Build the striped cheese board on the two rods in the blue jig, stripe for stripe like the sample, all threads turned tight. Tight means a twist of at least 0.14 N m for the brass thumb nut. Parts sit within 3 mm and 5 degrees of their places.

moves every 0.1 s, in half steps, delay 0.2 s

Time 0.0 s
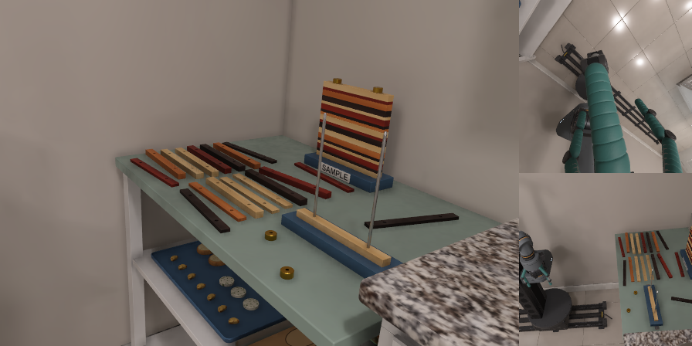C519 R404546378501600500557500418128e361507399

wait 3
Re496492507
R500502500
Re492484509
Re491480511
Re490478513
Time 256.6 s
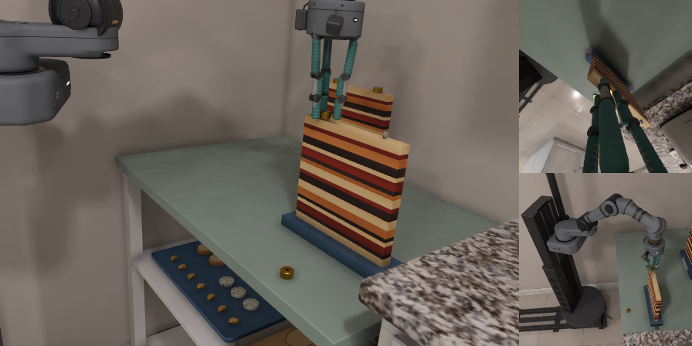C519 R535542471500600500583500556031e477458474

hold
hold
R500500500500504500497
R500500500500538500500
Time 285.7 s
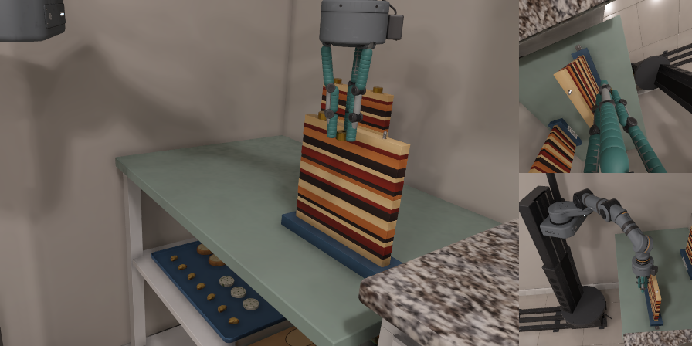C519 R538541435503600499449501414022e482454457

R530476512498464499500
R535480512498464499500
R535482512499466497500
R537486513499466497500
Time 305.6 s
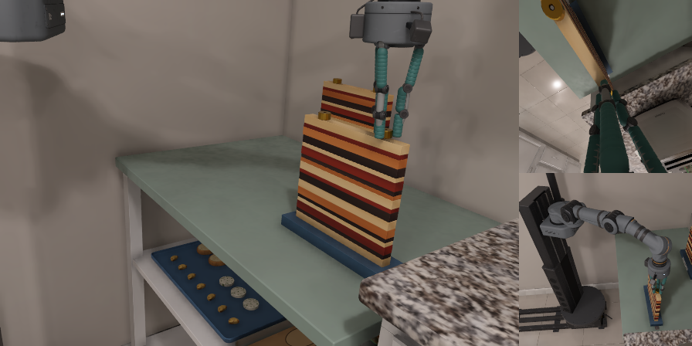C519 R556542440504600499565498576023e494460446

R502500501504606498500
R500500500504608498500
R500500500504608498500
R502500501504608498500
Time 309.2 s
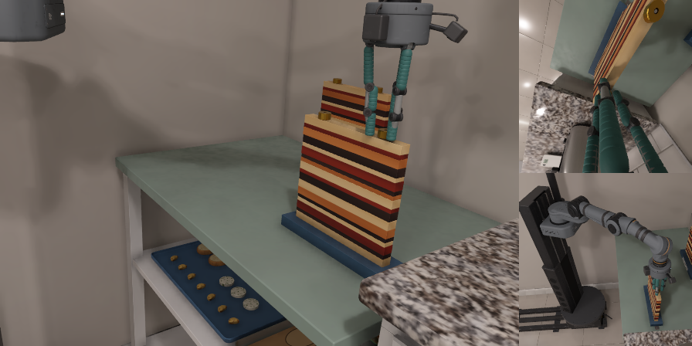C519 R556542441503600499475502597031e495466452

R500500504496394502500
R500500500497392501500
R499500497499394502500
R501498498497394501500
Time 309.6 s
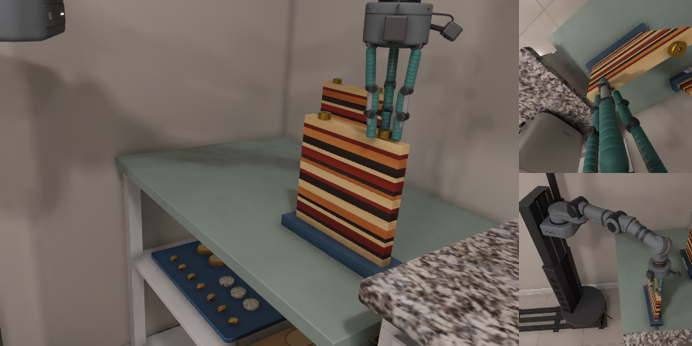C519 R556542441503600499424503565031e495463451

R502500501497392501500
R502500501496392502500
R500502500496394502500
R498500499497394501500
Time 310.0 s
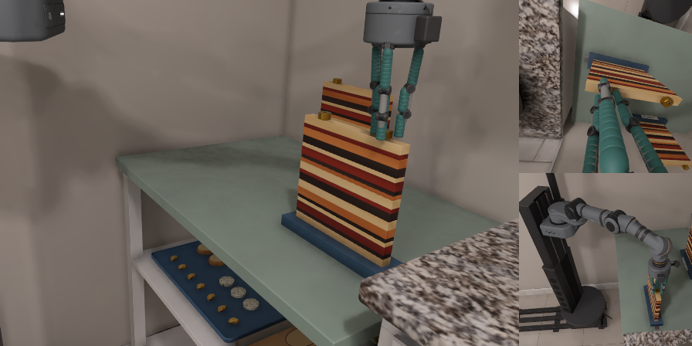C519 R556542440504600499401503489031e495462448

R498500499499394502500
R500498500496394502500
R500500500496394502500
R501500503496392502500
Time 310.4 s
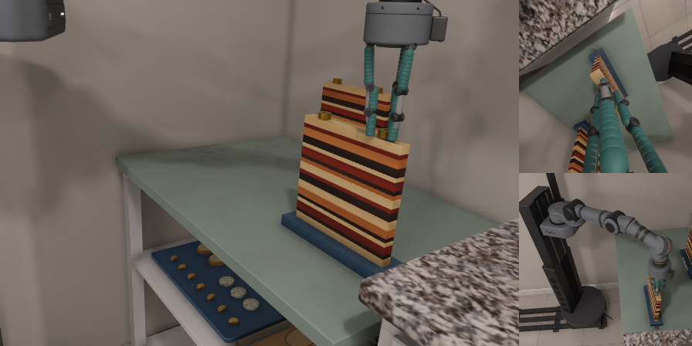C519 R556542440503600499440501420031e495462447

R500500500496392502500
R498500499498394503500
R498500499498394503500
R500500500497392501500
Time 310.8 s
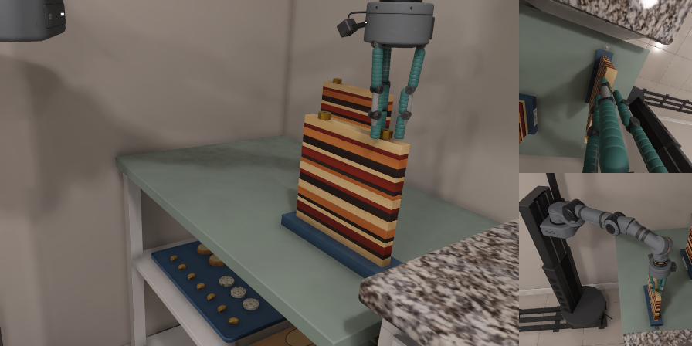C519 R556542440503600498517497402031e495463447

R500500500497392501500
R498500499496394502500
R500500500496394502500
R501500503496394502500
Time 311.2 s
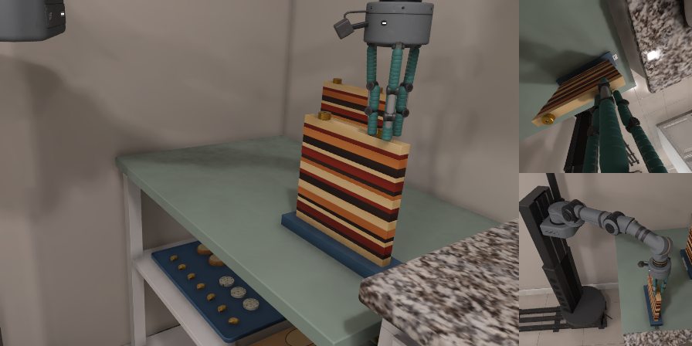C519 R556542440503600498584496446031e495462447

R500500500497394501500
R500498500497392501500
R499498497496392502500
R500500500496410502500
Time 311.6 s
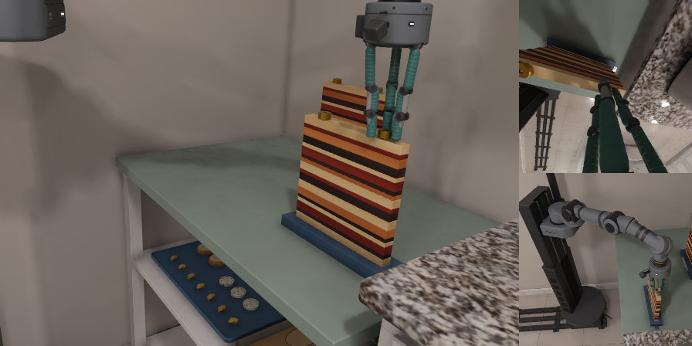C519 R556542441504600498597497524031e495461446

R502502501499452502500
hold
R498500499
R498498499500502500491
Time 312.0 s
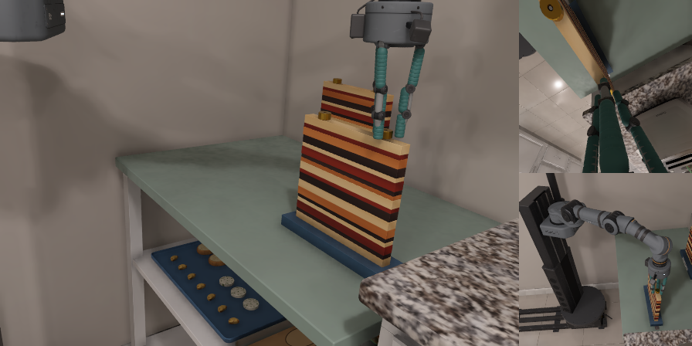C519 R556542440504600499565499576031e495462446

hold
hold
R500502500500500500500
R500502500500516500500
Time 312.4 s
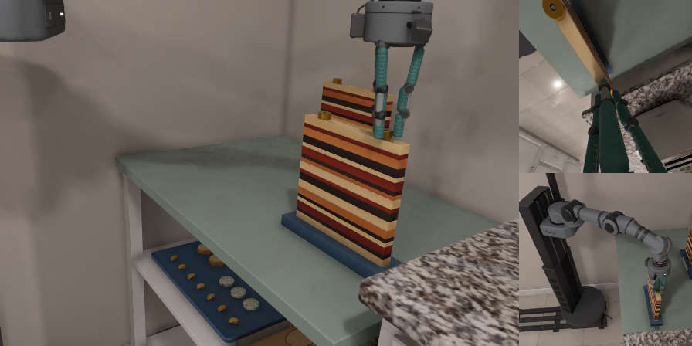C519 R556542440504600499565499576024e495462446

R500502500501560498500e499504497
R500502500503596499500
R500502500504606498500
R500502500504608498500
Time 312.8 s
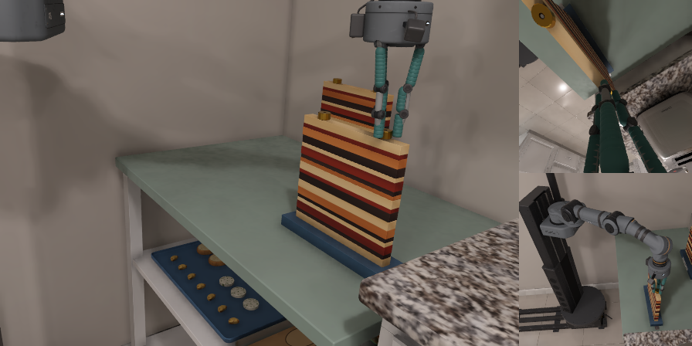C519 R556542440504600498579498561023e495462446

R500502500504610498500
R499502502504610498500
R499502502506608499500
R499502502504598500500e502520501
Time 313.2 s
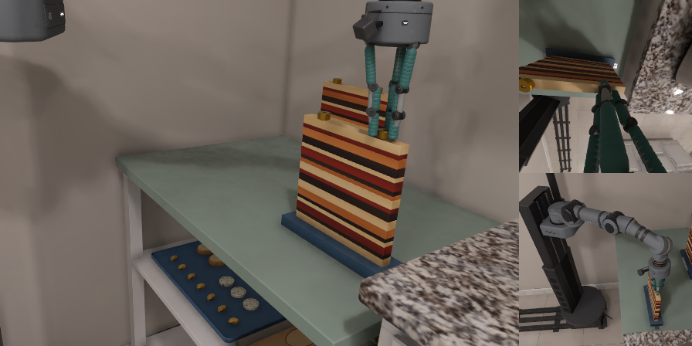C519 R556542440504600498599496483023e495462447

R501502503503570499500
R501502503501546498500
R499502502503536499500
R499502502503534499500
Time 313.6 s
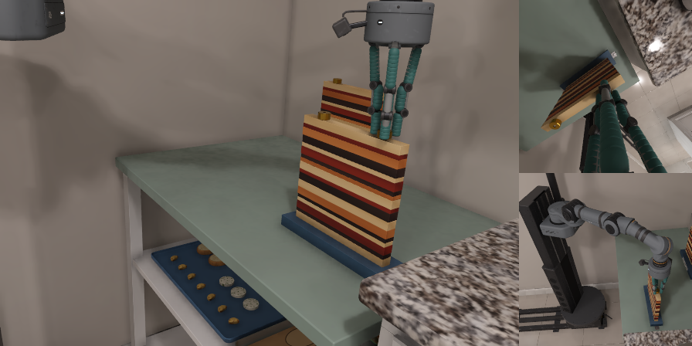C519 R556542440503600498565497424023e495463447

R501502503500536500500
R501502503502548501497
R501502503503576499496
R499502502503598499508e497498498
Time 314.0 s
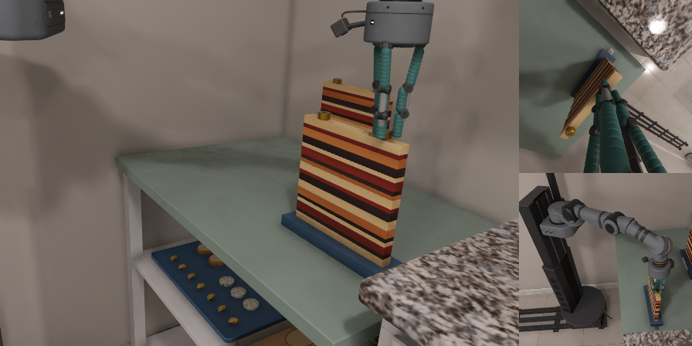C519 R556542440503600498541497409023e495463447

R499502502504606498500
R499502502504598498500
R499500502503570499500
R501500503501546498500
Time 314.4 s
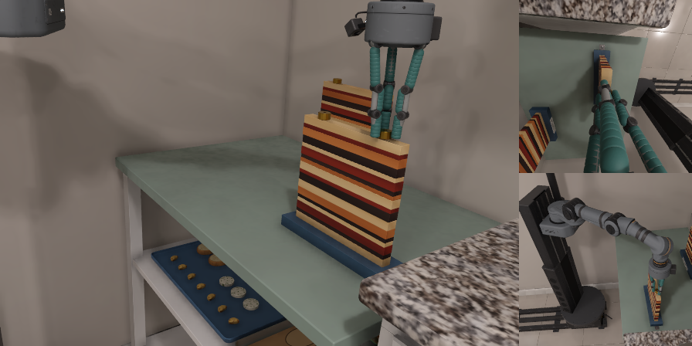C519 R556542440503600499474499403023e495464447

R501500503501536498500e498500499
R499500502503536499500
R499500502503536499500
R501500503502546501500
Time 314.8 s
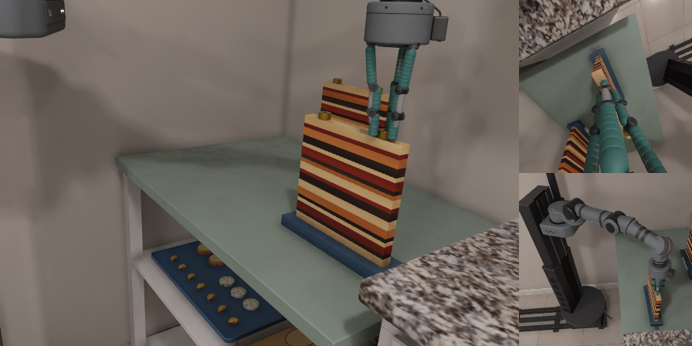C519 R556542440503600498437501423023e495463447

R501500503503574499500e501498506
R499500502504600498500
R499500502504608498500
R499500502503596499500
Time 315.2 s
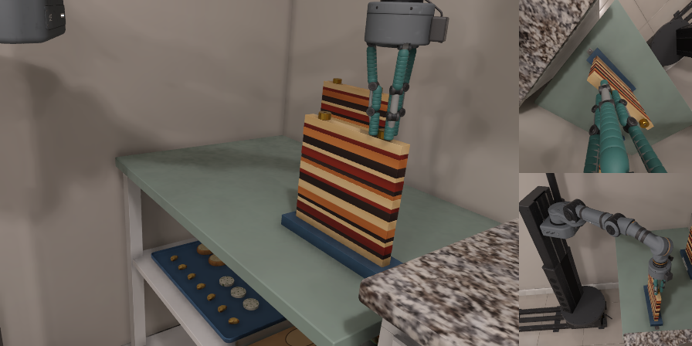C519 R556542440503600499411502454023e495464448

R501500503501568498500
R502500501500546500500
R500500500500538500500e500504496
R500500500503536499500
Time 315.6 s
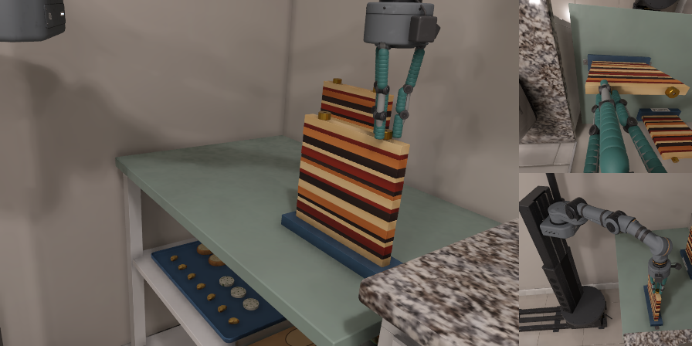C519 R556542440503600499402504521023e495462450

R500500500503536499500
R500500500501548498500
R502500501501576498500
R500500500503598499500
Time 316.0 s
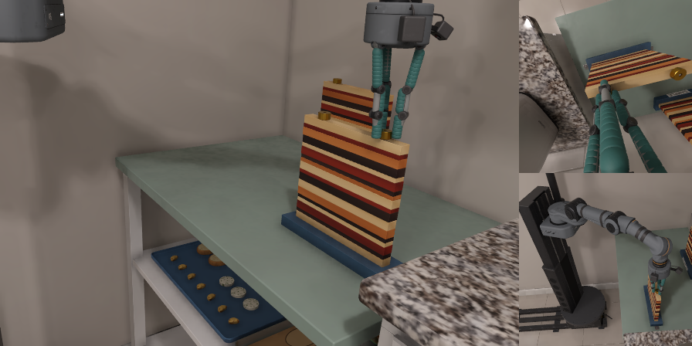C519 R556542440503600500413503548023e495463449

R500500500504606498500
R500500500504592498500
R500500500500550500500
hold
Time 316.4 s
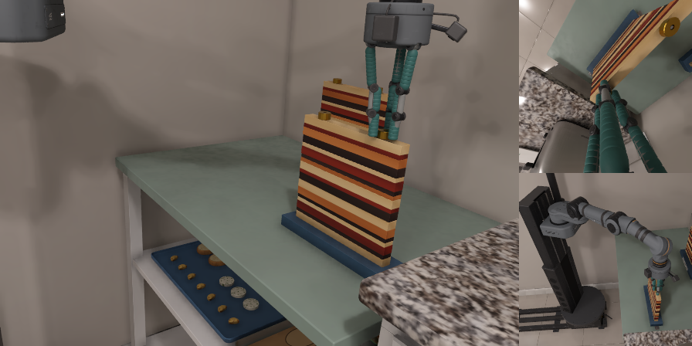C519 R556542440504600500463502593023e495464451

hold
hold
hold
R500500500500500500510
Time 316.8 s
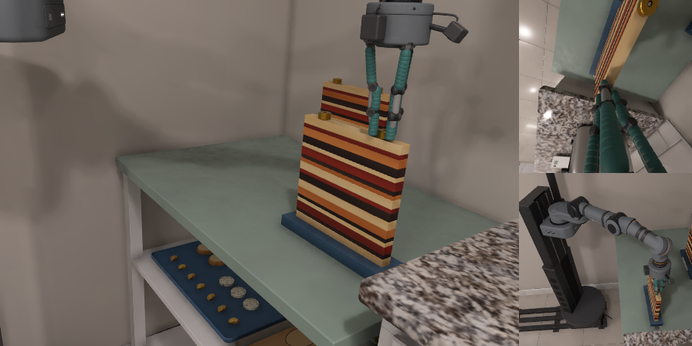C519 R556542440503600499484502599023e495466451

R500500500500500500508
hold
hold
R500500500500482500500
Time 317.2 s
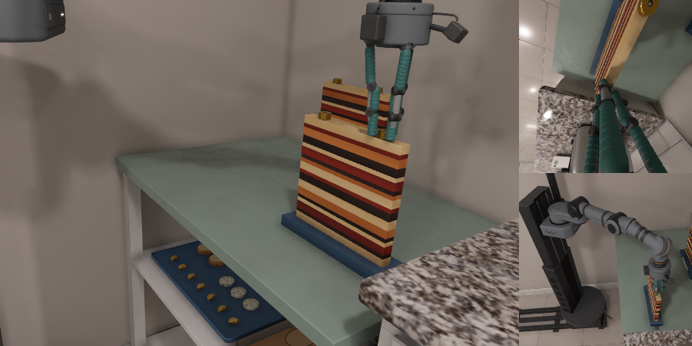C519 R556542440504600499484502599030e495466451

R500500500497440501500
R500500500497406501500
R500500500497392501500
R499500497497392501500
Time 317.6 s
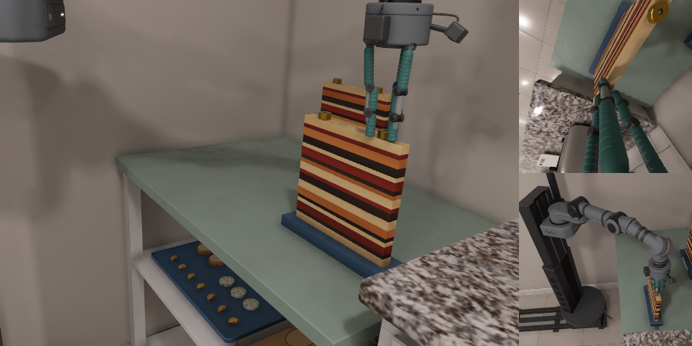C519 R556542440504600499464502593031e495464451

R500500500497392501500
R500500500496392502500
R502500501496390502500
R500500500497390501500
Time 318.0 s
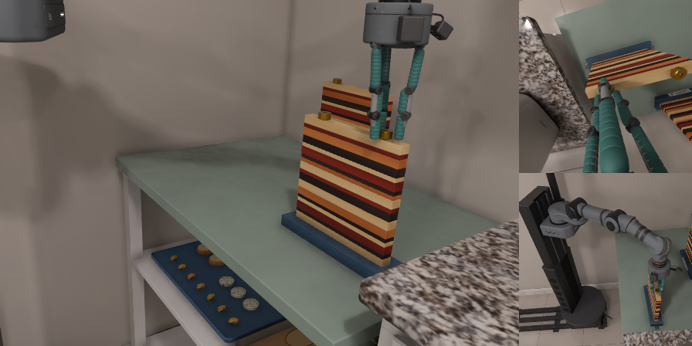C519 R556542440504600499407504537031e495461449

R500500500497392501500
R498498499496392502500
R500500500496392502500
R500502500498392503500
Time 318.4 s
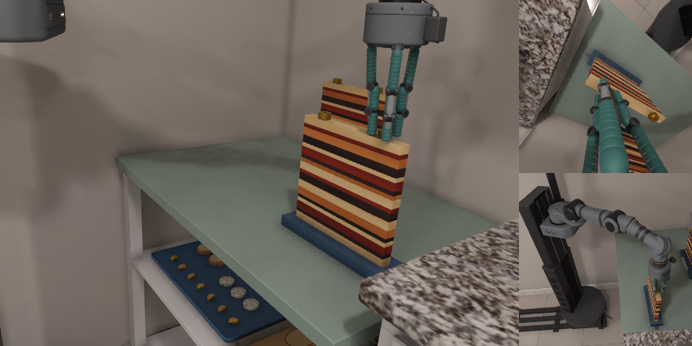C519 R556542440504600499410503456031e495461448

R500502500499392502500
R500500500497392501500
R498498499496390502500
R500498500496390502500
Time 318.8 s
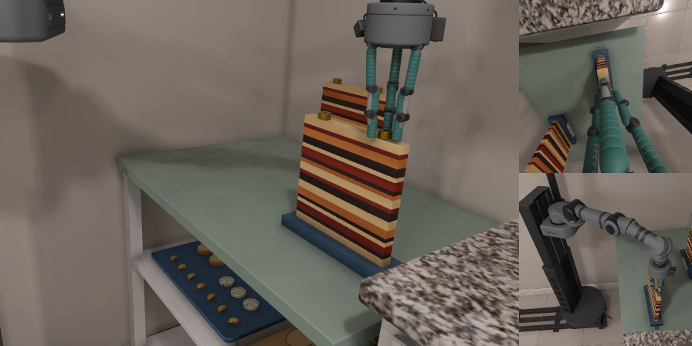C519 R556542440503600499472500404031e495463447

R501502503497392501500
R499502502496392502500
R499500497496392502500
R498500499497392501500
